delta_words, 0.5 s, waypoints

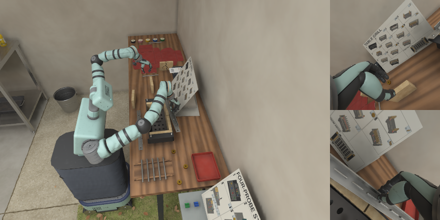R 53 1015 984, -24 96 -17, 97 25 4, 0, tips 12 33 105, 21 42 106, 7 45 105. L -145 946 1347, 0 100 0, -95 0 -30, 28, tips 12 -19 104, 17 -60 105, 4 -60 106. Base. Camera 2026, 0 72 70, 100 0 0

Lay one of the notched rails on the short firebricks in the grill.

R left 13 down 3 near 5 cw 5 tipleft 1t503520491i497493497m498491495 L away 1 cw 1t501500500i501499500 B500501500
